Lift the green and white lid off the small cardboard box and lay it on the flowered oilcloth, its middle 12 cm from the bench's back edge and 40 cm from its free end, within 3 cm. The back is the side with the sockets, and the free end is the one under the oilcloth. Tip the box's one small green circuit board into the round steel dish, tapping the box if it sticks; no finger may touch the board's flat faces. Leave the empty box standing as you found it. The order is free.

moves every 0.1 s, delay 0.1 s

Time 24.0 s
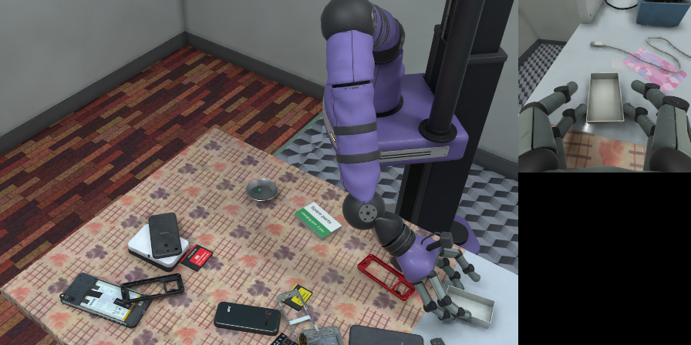C542 R592722412574557465457500409074t518455647i518545647m482536646r482464646e539621486

R499489501
R498479501500500501500m500505500r500495500
R494468503501500503500
R490461505502500504500
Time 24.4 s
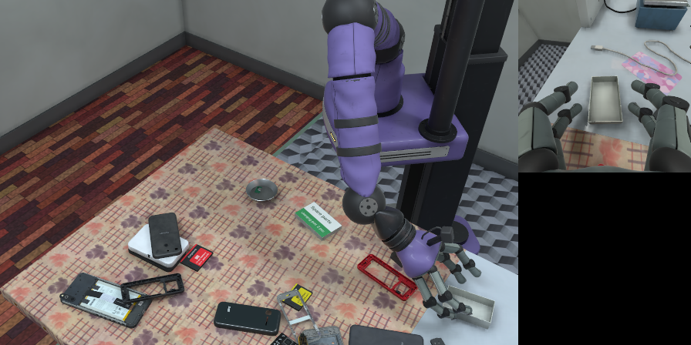C542 R592717413574558465457500410074t518455647i518545647m482544647r482456647e539618489

R484459507502500504500
R481463509502500503500
R482470509501500502500
R485478507501499502500
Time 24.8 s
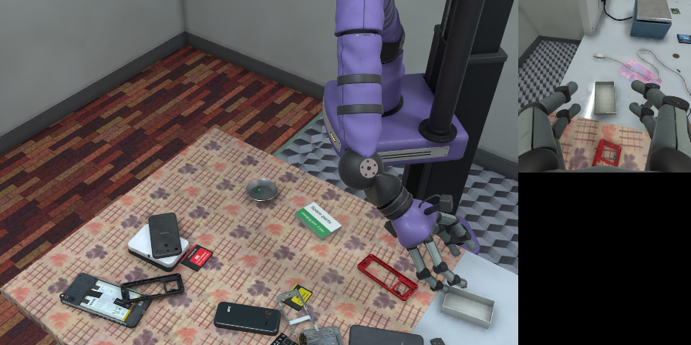C542 R585700416570563467457500410074t518455647i518545647m482545646r482455647e544605498

R492489503
R498497501
R500500500
hold
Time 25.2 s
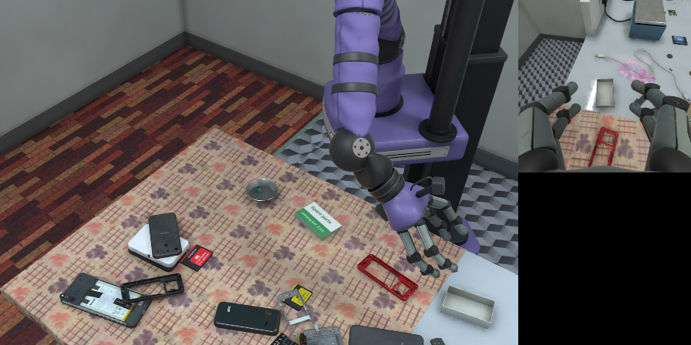C542 R581694418569564468458500409074t518455647i518545647m482546646r482455647e544601502

hold
hold
hold
hold
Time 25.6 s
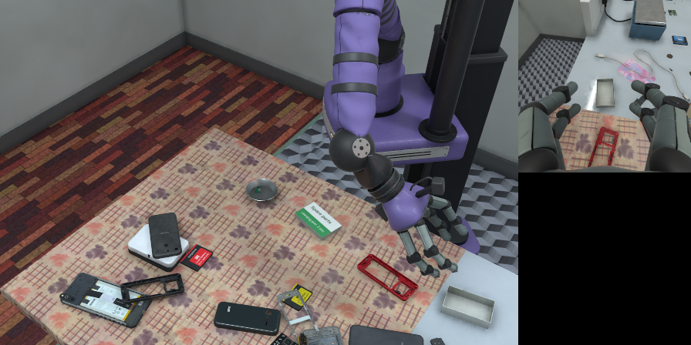C542 R581694418569564468458500409074t518455647i518545647m482546646r482455647e544601502

hold
hold
hold
hold
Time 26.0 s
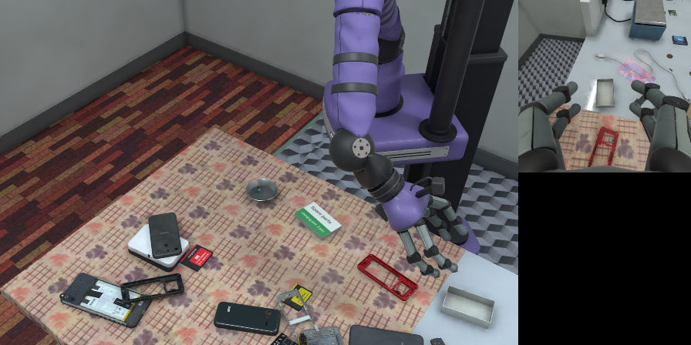C542 R581694418569564468458500409074t518455647i518545647m482546646r482455647e544601502

done
